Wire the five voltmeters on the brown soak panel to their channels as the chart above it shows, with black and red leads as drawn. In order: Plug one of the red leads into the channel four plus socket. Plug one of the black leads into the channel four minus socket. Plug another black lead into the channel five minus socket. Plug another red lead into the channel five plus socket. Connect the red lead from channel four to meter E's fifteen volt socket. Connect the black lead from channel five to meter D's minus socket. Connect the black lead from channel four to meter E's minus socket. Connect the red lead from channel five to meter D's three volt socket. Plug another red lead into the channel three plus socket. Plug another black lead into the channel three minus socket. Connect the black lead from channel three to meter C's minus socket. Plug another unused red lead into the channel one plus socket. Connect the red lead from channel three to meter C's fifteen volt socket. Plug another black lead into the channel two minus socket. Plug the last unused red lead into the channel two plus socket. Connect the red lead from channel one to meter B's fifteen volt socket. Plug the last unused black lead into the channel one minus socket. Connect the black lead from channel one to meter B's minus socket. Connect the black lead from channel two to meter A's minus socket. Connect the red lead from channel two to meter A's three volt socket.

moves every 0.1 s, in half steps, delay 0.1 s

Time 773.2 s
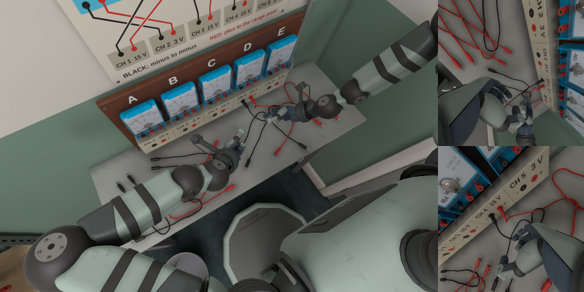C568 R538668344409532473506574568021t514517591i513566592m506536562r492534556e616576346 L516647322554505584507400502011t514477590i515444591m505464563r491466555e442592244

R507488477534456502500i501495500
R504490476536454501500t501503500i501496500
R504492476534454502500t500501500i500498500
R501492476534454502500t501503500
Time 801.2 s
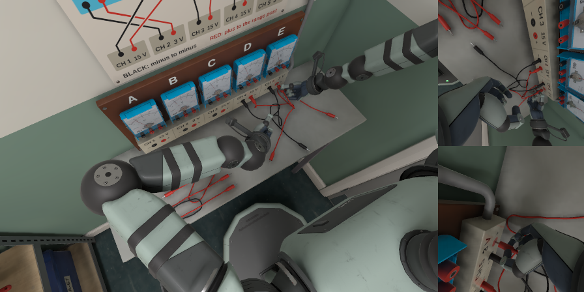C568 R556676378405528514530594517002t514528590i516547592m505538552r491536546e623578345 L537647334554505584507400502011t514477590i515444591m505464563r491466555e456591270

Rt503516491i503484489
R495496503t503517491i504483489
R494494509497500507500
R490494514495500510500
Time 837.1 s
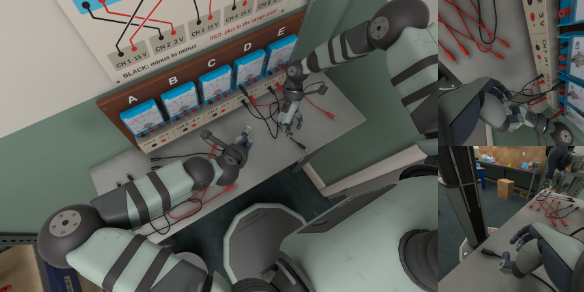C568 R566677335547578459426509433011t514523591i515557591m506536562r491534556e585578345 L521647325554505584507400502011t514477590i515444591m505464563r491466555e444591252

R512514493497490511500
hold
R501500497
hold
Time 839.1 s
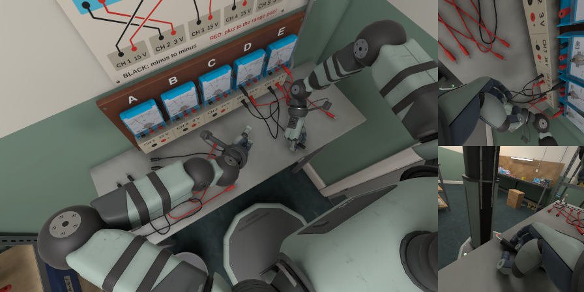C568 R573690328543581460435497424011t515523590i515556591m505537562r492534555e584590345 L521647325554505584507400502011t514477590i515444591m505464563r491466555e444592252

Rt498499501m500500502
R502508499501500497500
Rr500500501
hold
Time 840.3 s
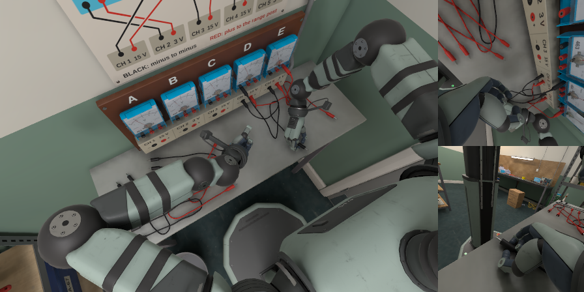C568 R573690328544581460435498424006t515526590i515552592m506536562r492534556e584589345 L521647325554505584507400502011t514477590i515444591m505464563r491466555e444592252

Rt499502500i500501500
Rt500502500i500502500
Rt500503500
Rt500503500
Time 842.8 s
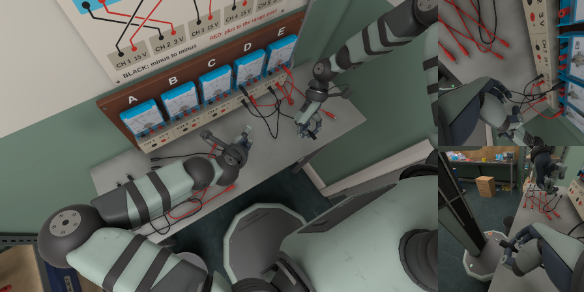C568 R574664327542570442410525465000t515531589i515549591m505538553r491536547e596561342 L521647325554505584507400502011t514477590i515444591m505464563r491466555e444591252

R495470510499550477500t501506497i501493497
R496474512498550478500
R496476512498552478500i501493496
R496476512496552479500
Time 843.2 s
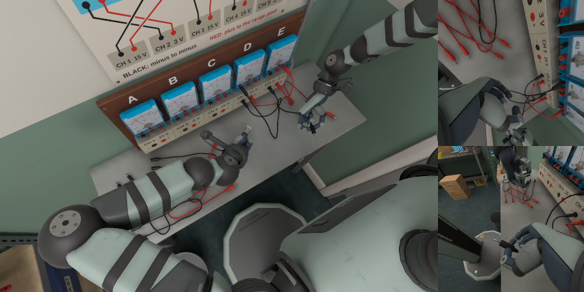C568 R572657329530564429409541499001t515530590i515549592m505538552r491537546e605555339 L521647325554505584507400502011t514477590i515444591m505464563r491466555e444591252

R496476512496552479500
R497478514494552480500
R496480512494552483500
R496482512492552484500
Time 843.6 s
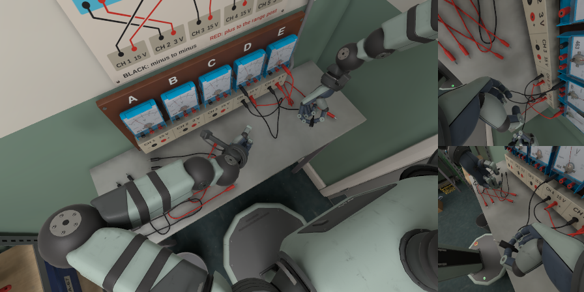C568 R571652332510558419422555531001t515530589i515549592m505538552r491537546e613550336 L521647325554505584507400502011t514477590i515444591m505464563r491466555e444591252

R494482513492552484500
R494482513491554486500
R494484513491554486500
R495486515490554488500
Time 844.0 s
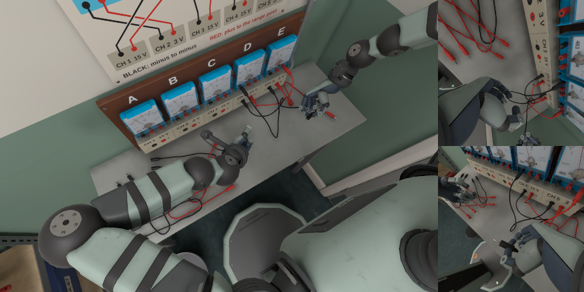C568 R569649335484554417446565553001t515530589i515549592m505538552r491537546e621548333 L521647325554505584507400502011t514477590i515444591m505464563r491466555e444591252

R493486516491554489500
R492488514489554490500
R492488514489554493500
R491490515488554496500
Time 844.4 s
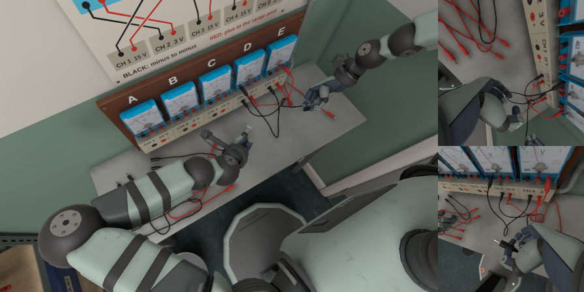C568 R566646339456550425475573564001t515530589i515549592m505538552r491537546e627546329 L521647325554505584507400502011t514477590i515444591m505464563r491466555e444591252

R492490517488554496500
R490492518486554497500
R487494517486554497500
R486496518487554499500
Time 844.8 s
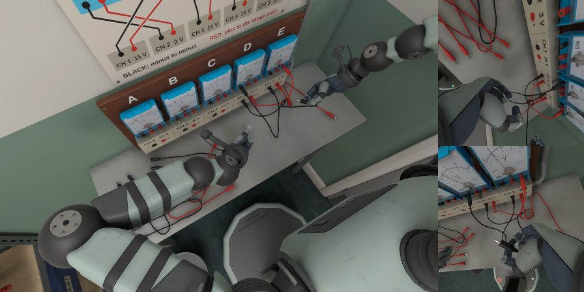C568 R564644343431545443502579561001t515530589i515549592m505538552r491537546e631546327 L521647325554505584507400502011t514477590i515444591m505464563r491466555e444591252

R485498521487554501500
R486502523486554504500
R483504525485554507500
R479508530485554507500
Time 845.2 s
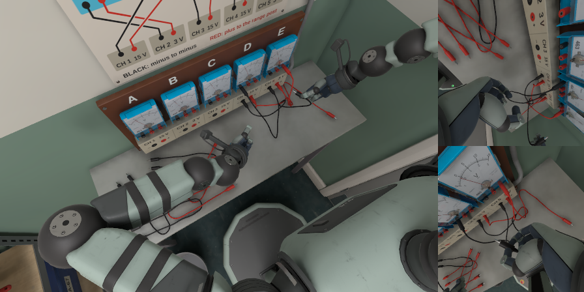C568 R560644349414540470523585547001t515530589i515549592m505538552r491537546e633547327 L521647325554505584507400502011t514477590i515444591m505464563r491466555e444591252

R475514535486554509500
R468526546486550509500
R462540560488546510500
R462546560491534508500
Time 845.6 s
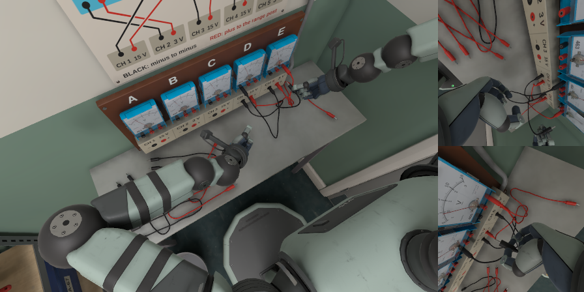C568 R554647358406534501532591527001t515530589i515549592m505538552r491537546e629551332 L521647325554505584507400502011t514477590i515444591m505464563r491466555e444591252

R474538545496518505500t501509496i502491495m500500501r500499501
R487522525t501511495i502489494
R495506508t501510496i502490495
R499498498t501507497i502492496
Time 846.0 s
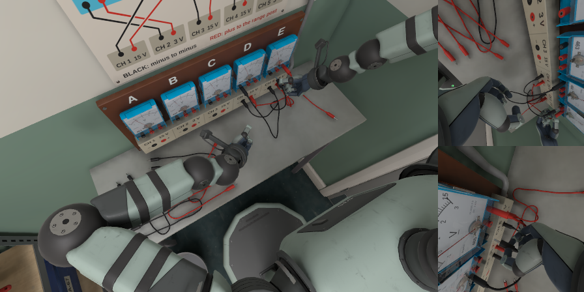C568 R548655369406530515533593518000t515530589i515549592m505538553r491536547e621559339 L521647325554506584507400502011t514477590i515444591m505464563r491466555e444591252

hold
hold
R492502505499498498500
R485504510
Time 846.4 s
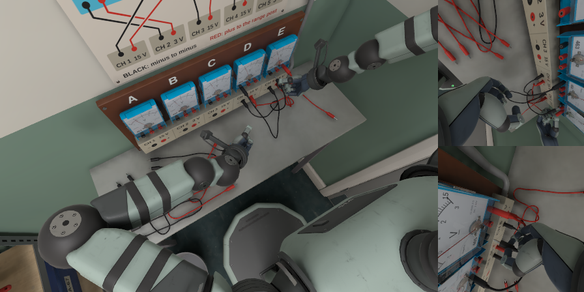C568 R548655369406530515532593518001t514530590i516549592m505538553r491536547e621559339 L521647325554505584507400502011t514477590i515444591m505464563r491466555e444591252

R487504506499498498500
R492502503t501509496i501490495
Rt501507497i500492496
hold
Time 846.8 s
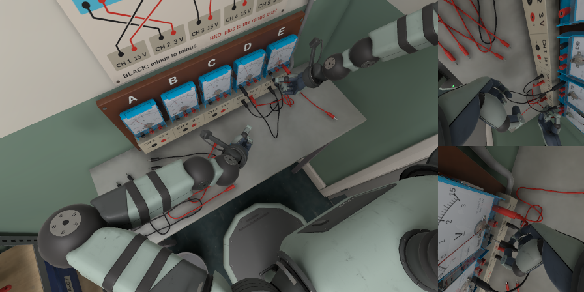C568 R545656371406531513533593518000t514531590i516549592m505538553r491536547e618560340 L521647325554505584507400502011t514477590i515444591m505464563r491466555e444591252

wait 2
R502500499
hold
R499500503
R499498506
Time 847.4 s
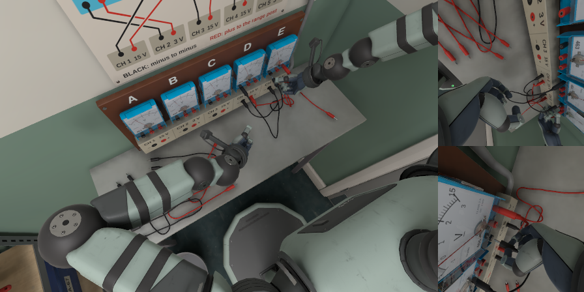C568 R546657371406531513533593518001t514530590i515549592m505538553r491536547e618560340 L521647325554505584507400502011t514477590i515444591m505464563r491466555e444591252

R497496507502500496500
R497494507505500492500
R496492509499500503500t502509496i502490495
R496490512494500513500t502511495i502488494
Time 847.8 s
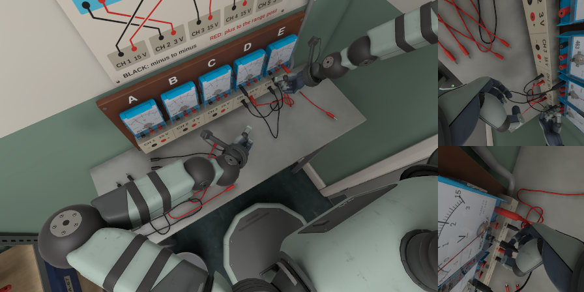C568 R545657372407534514536591519000t514531590i515549592m505538553r491536547e616559340 L521647325554505584507400502011t514477590i515444591m505464563r491466555e444591252

R498494508494500513500t502513494i503487492
Rt503514493i503486491
Rt503516491i503484489 L500500500
Ri504483489
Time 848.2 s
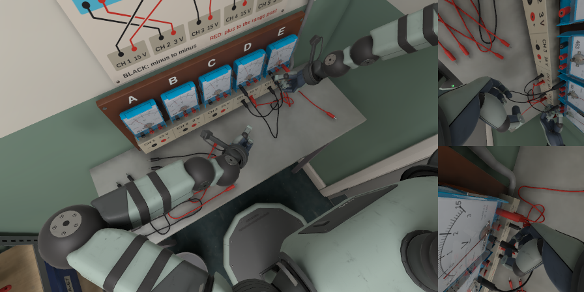C568 R545656373405528513529594515000t514531590i515549592m505538553r491536547e619561341 L522647325554505584507400502011t514477590i515444591m505464563r491466555e444591252

hold
R497492511499498506500
R496490517496498509500
R494490520502500499500
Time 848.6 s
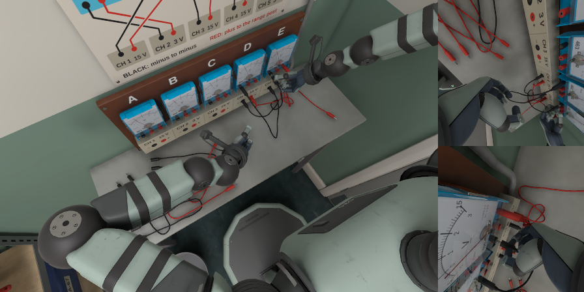C568 R545656373404527512529595514000t513531589i515549591m505538553r491536547e620562341 L521647325554505584507400502011t514477590i515444591m505464563r491466555e444592252

R491490520510500486500
R488488522517500478500
R484488524517498478500
R485488526508498495500
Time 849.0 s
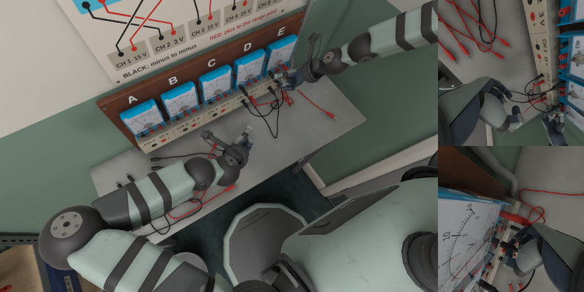C568 R545656374407533514535592517000t512531589i515549591m505538553r491536547e616559341 L522647325554505584507400502011t514477590i515444591m505464563r491466555e444592252

R487488527499498513500
R489488528497498514500
hold
hold
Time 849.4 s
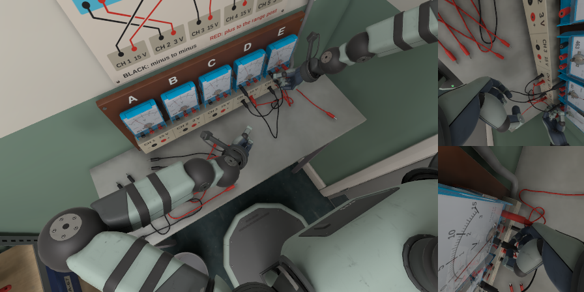C568 R544655375406532514534593516000t511532589i515549591m505538553r491536547e616560341 L522647325554505584507400502011t514477590i515444591m505464563r491466555e444592252

hold
R496490509
R503492498
R500492504
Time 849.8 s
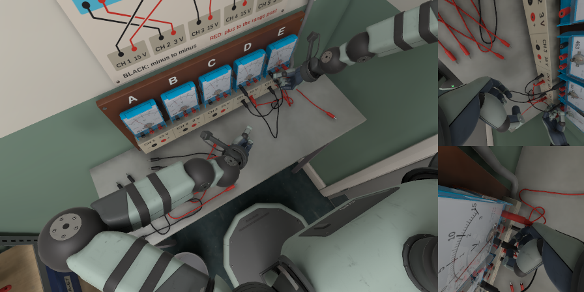C568 R544655375406531515534593516000t512531589i515549591m505538553r491536547e616560341 L521647325554505584507400502011t514477590i515444591m505464563r491466555e444592252

R496490512
R492488517
R489486524
R490486525
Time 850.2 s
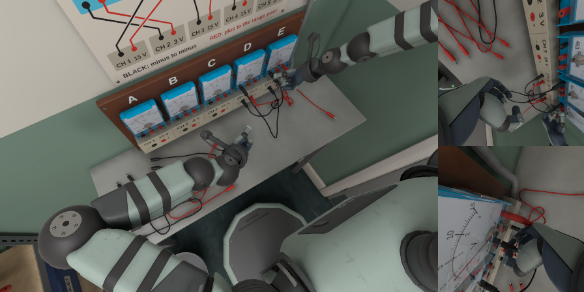C568 R544655374406531514533593516000t512531589i515549591m505538553r491536547e617560341 L521647325554505584507400502011t514477590i515444591m505464563r491466555e444592252

R490484525
R490486525
R490488525
R491490520
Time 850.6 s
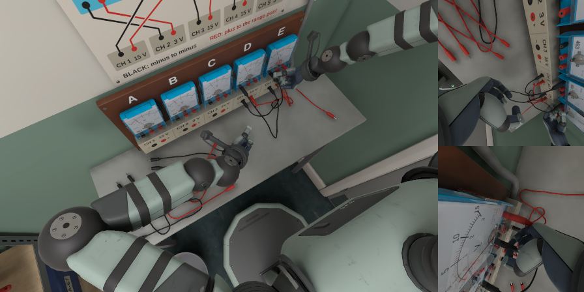C568 R544655376406531514534593515000t512531589i515549592m505538553r491536547e616560341 L521647325554505584507400502011t514477590i515444591m505464563r491466555e444592252

R491490520
R488490519
R488488519
R488486519
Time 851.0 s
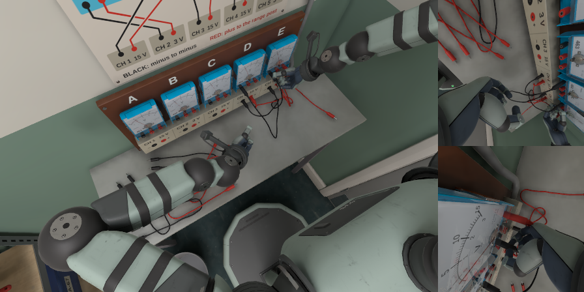C568 R544655376406531515533593515000t512531589i515549591m505538553r491536547e616560341 L522647325554505584507400502011t514477590i515444591m505464563r491466555e444592252

R489484521
R489486521
R491486523
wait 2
R496492512t505514493i503485491
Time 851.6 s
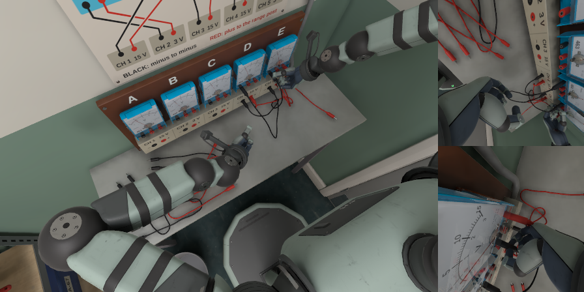C568 R544655376406532514534593515000t512531589i515549591m505538553r491536547e616560341 L521647325554505584507400502011t514477590i515444591m505464563r491466555e444592252

R499494503t504506497i502492496m500499504r500499503
R502496499t503497500i500501499m500498507r500499504
R502498496t502494501i499505500m500500505r500497506
R505496497t501494501m500500505r500498507
